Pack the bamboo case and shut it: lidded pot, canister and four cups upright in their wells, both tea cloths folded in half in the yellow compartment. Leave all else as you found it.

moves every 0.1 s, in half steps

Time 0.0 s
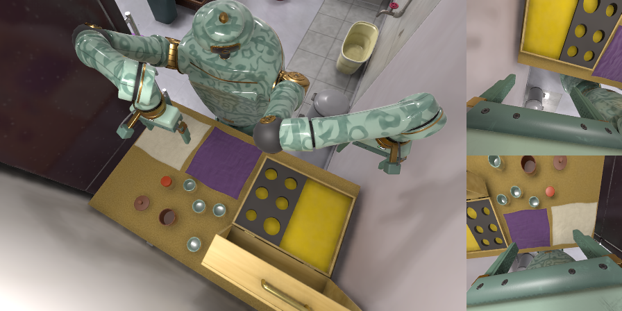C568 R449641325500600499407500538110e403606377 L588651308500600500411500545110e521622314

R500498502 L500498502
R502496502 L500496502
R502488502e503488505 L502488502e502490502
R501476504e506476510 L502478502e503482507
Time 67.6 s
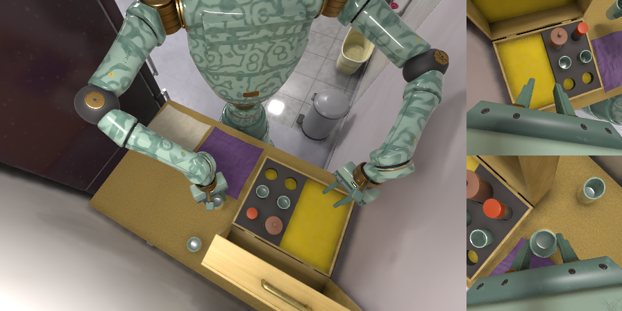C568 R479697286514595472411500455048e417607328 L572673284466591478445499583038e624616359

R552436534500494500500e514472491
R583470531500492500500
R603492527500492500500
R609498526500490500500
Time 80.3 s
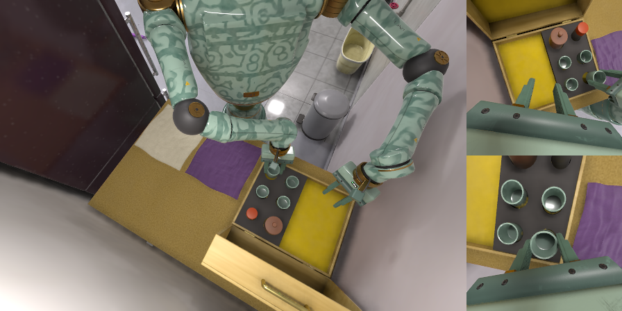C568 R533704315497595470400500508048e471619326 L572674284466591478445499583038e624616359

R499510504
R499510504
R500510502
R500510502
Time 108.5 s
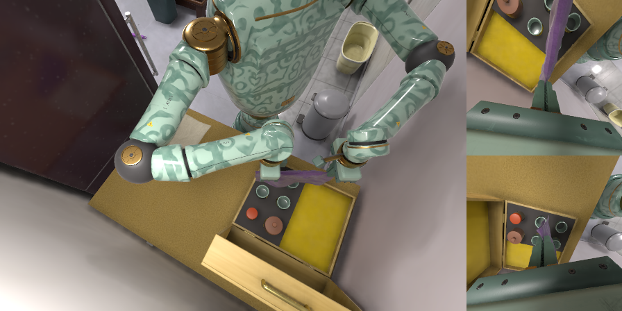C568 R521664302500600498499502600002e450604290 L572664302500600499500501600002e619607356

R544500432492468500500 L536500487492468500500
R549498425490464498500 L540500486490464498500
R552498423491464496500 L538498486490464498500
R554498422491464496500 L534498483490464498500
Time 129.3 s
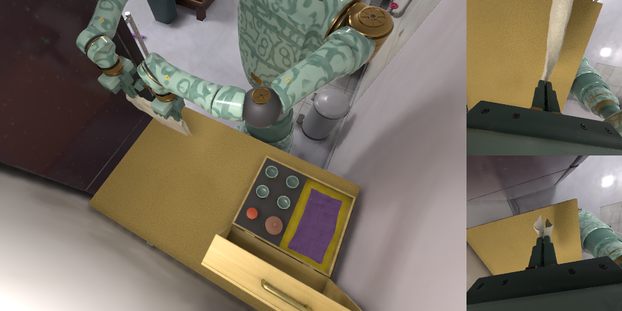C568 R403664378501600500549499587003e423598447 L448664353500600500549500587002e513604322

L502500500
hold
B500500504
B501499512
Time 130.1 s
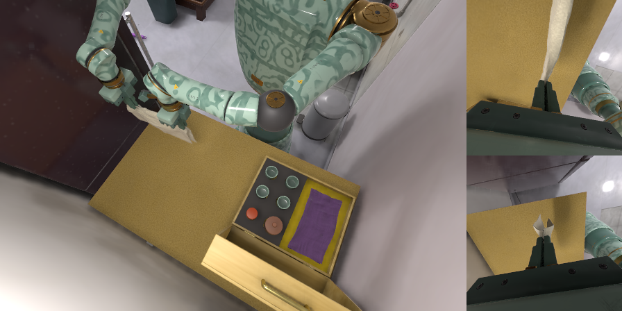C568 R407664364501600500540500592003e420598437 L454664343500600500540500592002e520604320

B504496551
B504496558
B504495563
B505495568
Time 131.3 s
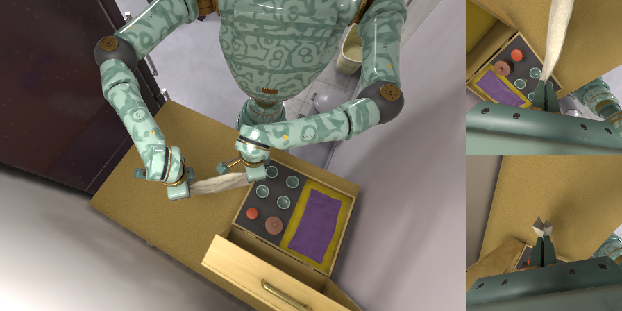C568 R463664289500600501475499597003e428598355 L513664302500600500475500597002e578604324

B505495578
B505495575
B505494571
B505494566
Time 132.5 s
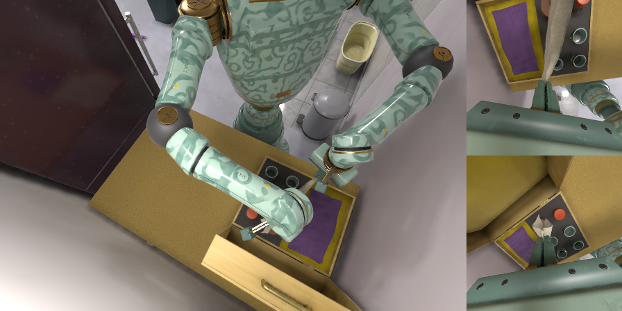C568 R523664266500600501435499576003e465598308 L563664299500600500435500576002e613604349

B502498509
B506496520
B510492538
B513489551
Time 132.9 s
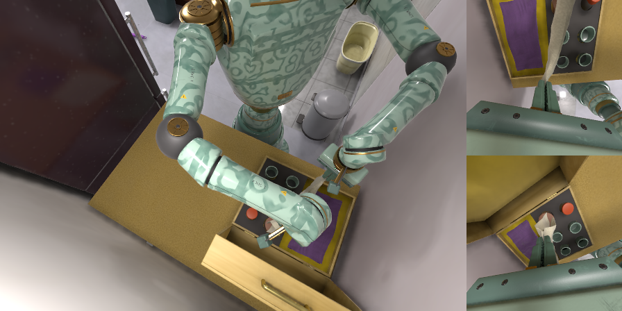C568 R534664262500600501429500570003e471598301 L570664298500600500429500571002e616604352

B515489555
B513490549
B509493535
B504496517
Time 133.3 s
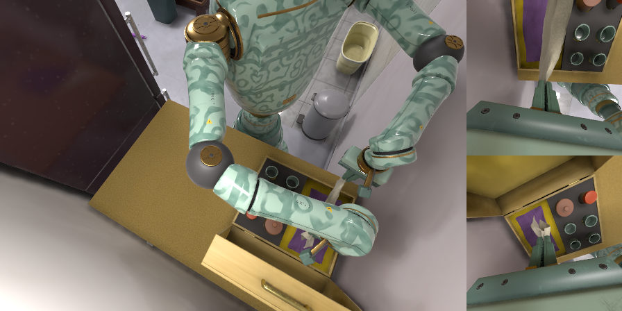C568 R552664257500600501421499561003e486598287 L584665298500600500421500561002e622604358

hold
hold
hold
hold
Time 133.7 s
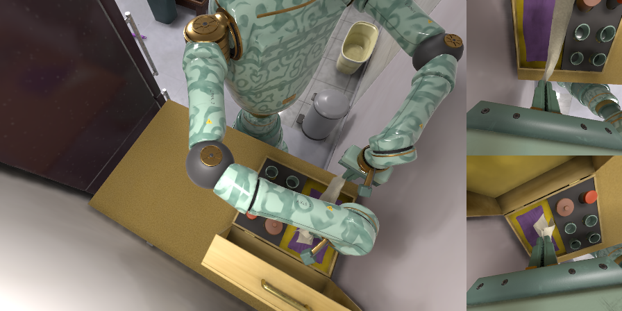C568 R552664258500600501421500561003e486598286 L583664298500600500421500561002e623604359

hold
hold
hold
hold
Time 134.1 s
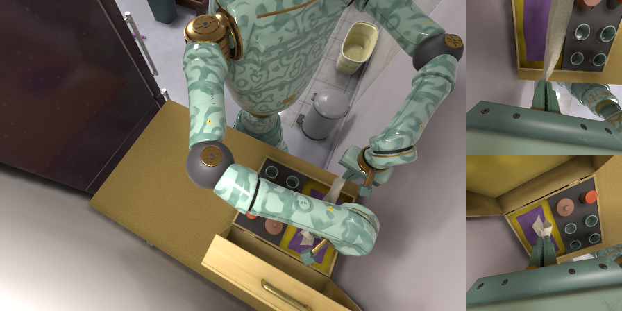C568 R552664258500600501421500561003e486598286 L583664298500600500421500561002e623604358

hold
R515498489497498495500 L510498492497496495500
R530500474492494490500 L520498482492494490500
R550500458487488483500 L534498468487490483500
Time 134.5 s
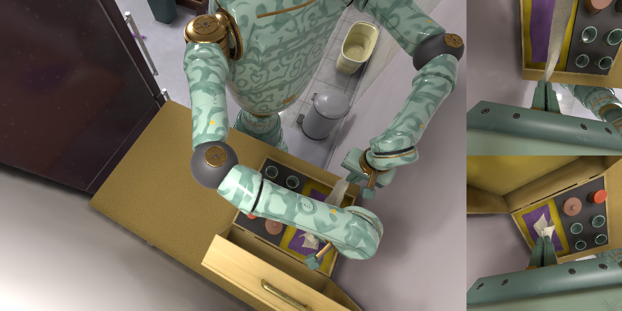C568 R556664254505600497419506558003e488599286 L586664296505600497419506558002e622604358

R567500445485486476500 L542496458484486478500
R575500441483486474500 L547496453483484476500
R572506442483486474500 L547502455483484476500
R552526460488488481500 L536522467488490481500
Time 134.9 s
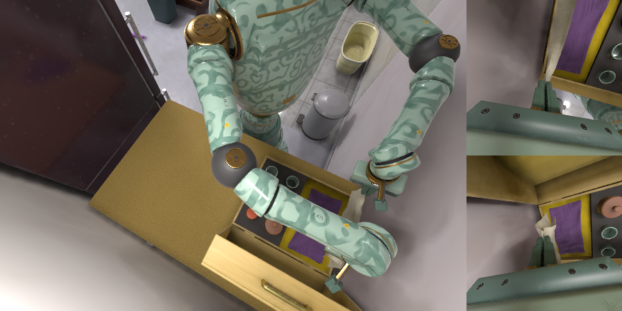C568 R571665241523596487416526547003e498603288 L596665286523596487416527547002e618603356

R529548478492494490500 L520546482494494490500
R514562491497498495500 L510562492
R509566498 L507568497
R506566499 L504568499
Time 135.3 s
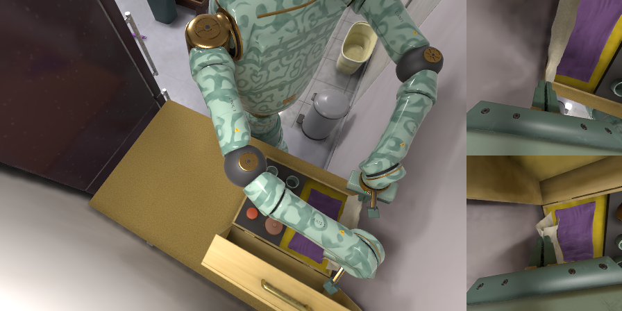C568 R574678239526596486416529545003e503611290 L599679284526596487416529545002e615610356

R502564500 L500566500
R495560503 L493560503
R484554507 L484554509
R472542514 L472542516
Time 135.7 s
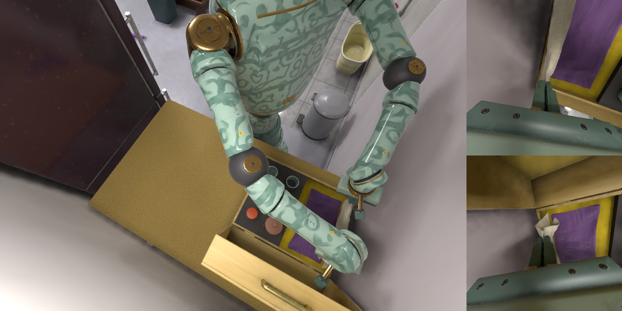C568 R572691240526596486416529545003e505619292 L597692285526596486416529545002e611618356

R460532522500500502500 L462532522
R458528524501500504500 L458530524501500504500
R458532524505500507500 L458534524504500509500
R460536522508500512500 L460538522508502512500
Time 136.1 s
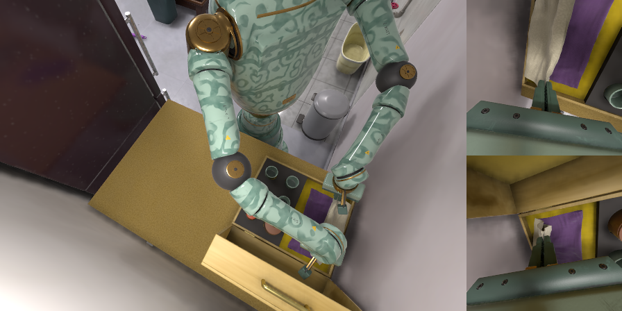C568 R563698245522597488415525546003e496621291 L588699290522597488415525546002e609623357

R462540522509500514500 L461540520507500514500
R462540522509500516500 L460540522509500516500e485520503
R460540522508500518500 L462540522508500518500
R460538522509500516500 L463538520509500516500
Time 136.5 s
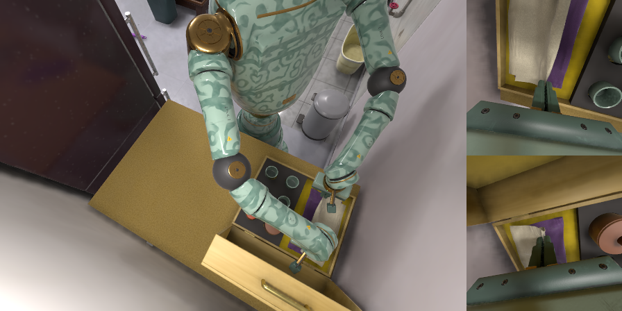C568 R556706249512599494413513547003e496624292 L581707294512599494413513547002e606628358

R463538520509500516500 L463538520509500516500
R466534517507500516500 L465534519507500514500
R474528517506500511518 L472528516506500511518
R486514509505500507500 L484514509
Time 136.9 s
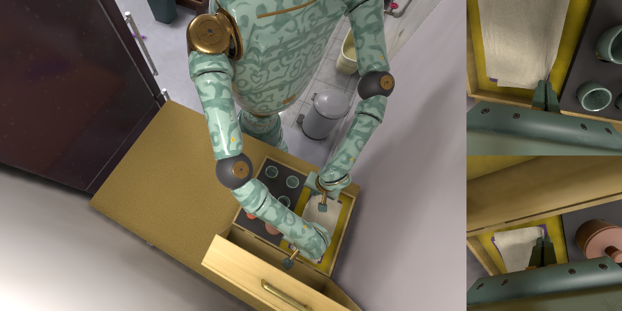C568 R549714253501600500412501548016e497627293 L573715298501600500412501547016e602633359

L495504503502500502500
R500498502500500500500
hold
hold
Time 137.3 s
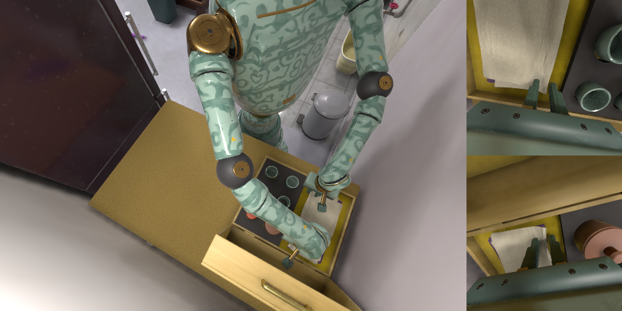C568 R548714253500600500412500547021e498627293 L573715298500600500412500547020e601633359

hold
R493486503 L495486505
R489472506498500498500 L488470508498500498500
R489456506495500493500 L489456506495500493500
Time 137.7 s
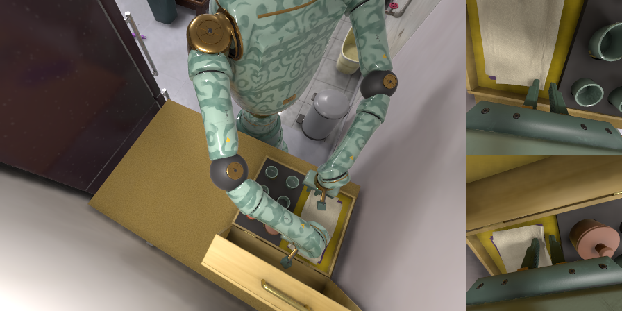C568 R547711254501600499412502547021e494625292 L571711299501600499412502547020e603632359

R496446501492500488500 L497446503492500488500
R508432493490500479500 L511434496488500479500
R519418490486502472520 L518426494486500472500e518442483
R519406490485508474500 L520432502486500472500
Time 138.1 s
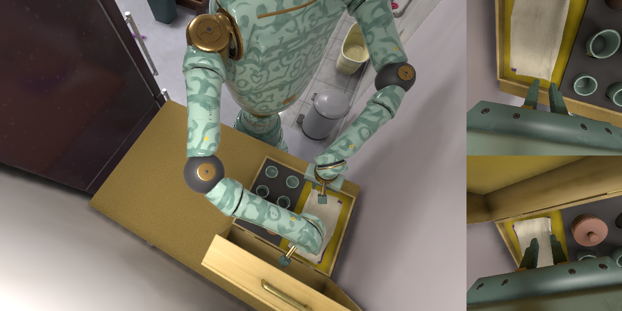C568 R549695252517598490414520548039e480618289 L574697298518598490414521546020e608623356

R512400492486518481500 L521448517489500477500
R505404495490526490500 L518478531495500487500
R498414498496532499500 L513504544499500496500
R494420499499536504500 L508518549
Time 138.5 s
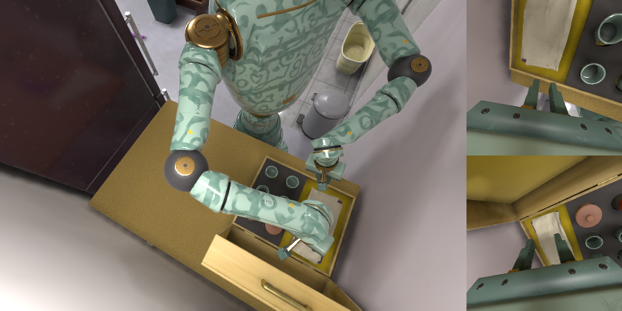C568 R550675251520596480427528563041e473609287 L577693305526595486416530545020e614617357

R492422500499536506500 L508522549
R491424502499536506500 L505522550
R491424502501536506500 L507520551
R491422502501536506500 L508520549
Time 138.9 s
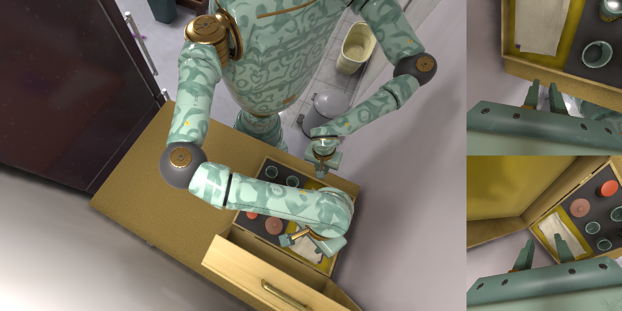C568 R548658252510596476446526580041e473599287 L579698316526595486416530545020e620619360

R493422503499536506500 L508522549
R493422503499536506500e518464500 L508520549
R491424502499536506500e518462502 L507520551
R489426502499536506500 L505522550
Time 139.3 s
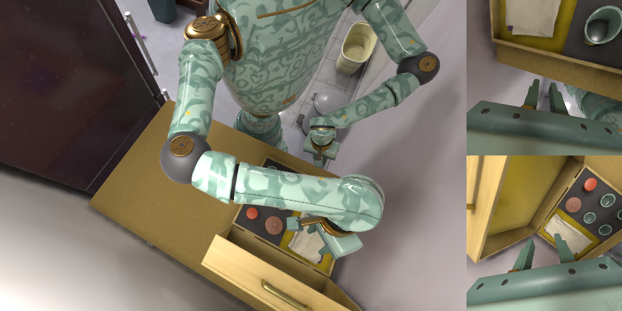C568 R546644252501596474466525591041e477591287 L580702325526595486416530545020e625621363

R488428497499536506500 L507522551
R486436491501536506500 L507522551
R483444484499536506500 L509522551
R478456477499534506500 L509522553
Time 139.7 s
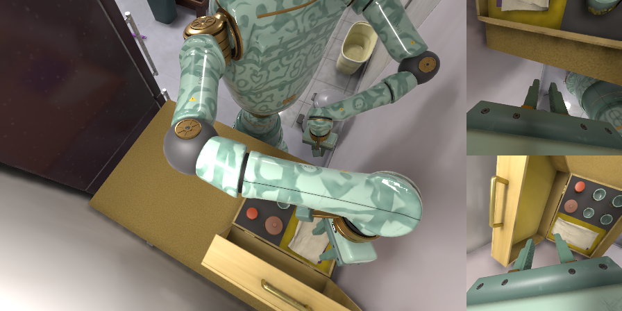C568 R543630250489596474491525596041e481581288 L582707336527595486416530545020e628624367

R474464470499534506500 L508522555
R470474461499536506500 L508524557500500502500
R465482453499536506500 L509526559
R463490447499536506500 L509526559
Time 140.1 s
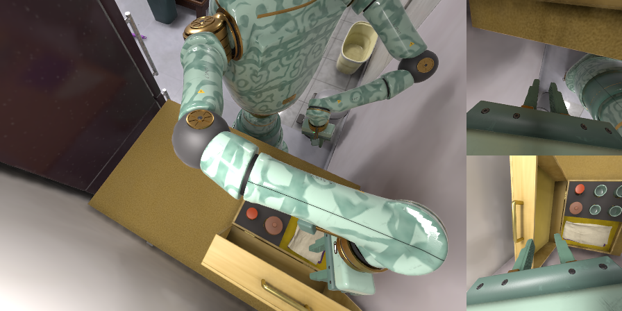C568 R535623240478595479519525595041e486577289 L584713350526595485416530545020e633628372

R461494442499536506500 L507524559
R461498444499534506500 L507524559
R465498447499532504500 L508522555
R472498459497524503500 L507518543
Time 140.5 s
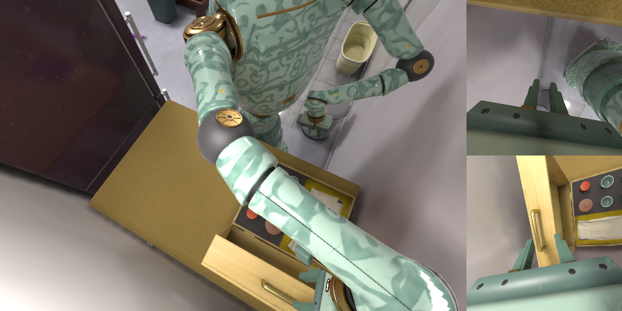C568 R527622228470594485542526587041e495578290 L586718362526595486416530546020e635633377

R481500473497516503500 L504512529e507518522
R491500486 L501506515e505514515
hold
R498500500500500500500 L500498500
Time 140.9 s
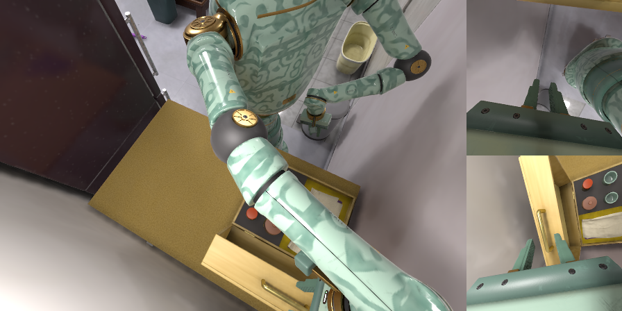C568 R526622225468594486545528585041e500579291 L586720365526595486416530546020e636635380

L500498500
hold
hold
R496510499
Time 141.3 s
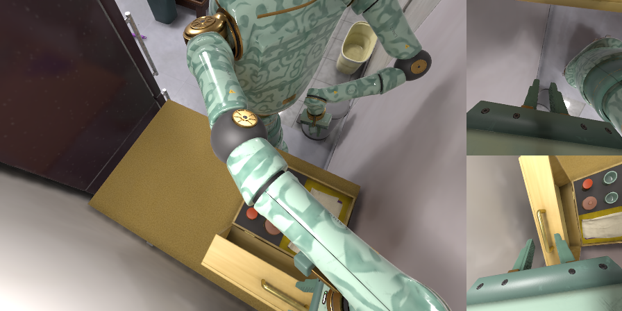C568 R525623225469594486546528585041e500579291 L586720365526595486416530546020e636635380

R491524496
R487536495
R485542495498500500500
R487536495
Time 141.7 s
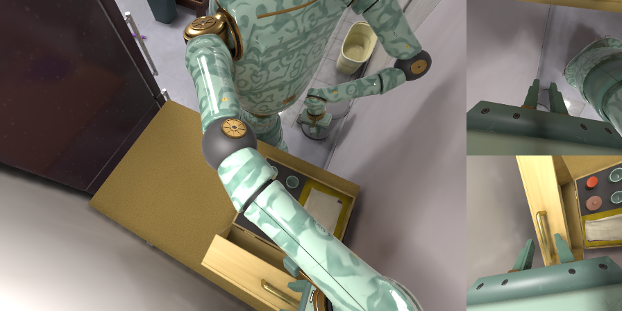C568 R523631224469594486546528584041e496583289 L586720365526595486416530546020e636635380

R488526497
R494512499
hold
hold
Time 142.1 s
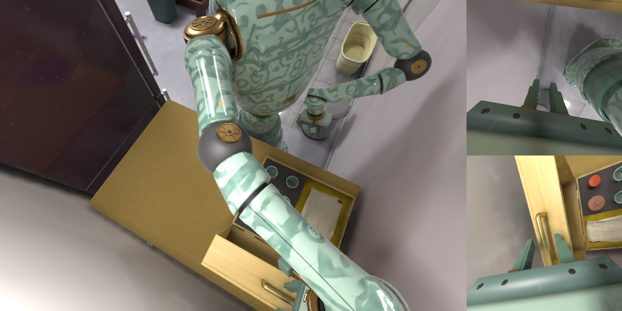C568 R522633223469594486546528584041e494585288 L586720365526595486416530546020e636635380

R500500502500500500460
hold
hold
hold
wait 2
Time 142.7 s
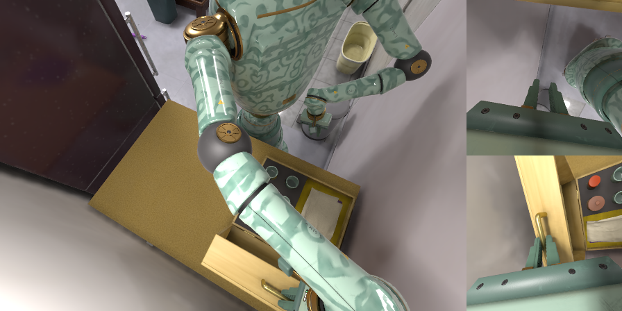C568 R522633224469594486545528584010e494585288 L586720365526595486416530546020e636635380

R501498504
R509494516
R519490537498500502500
R530486560498500502500
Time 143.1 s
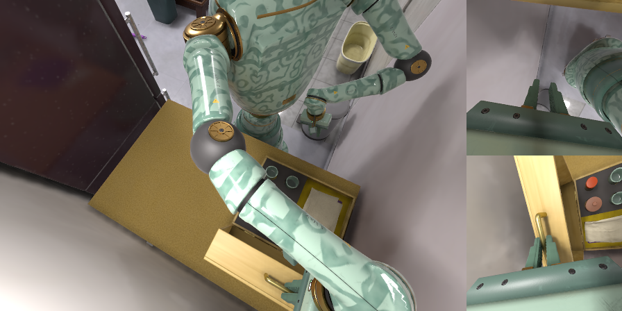C568 R524632228467593484545531584010e491583288 L586720365526595486416530546020e636635380

R540486578498500502500
R546490588e481490502
R548496590498502500500
R546504590498502502500
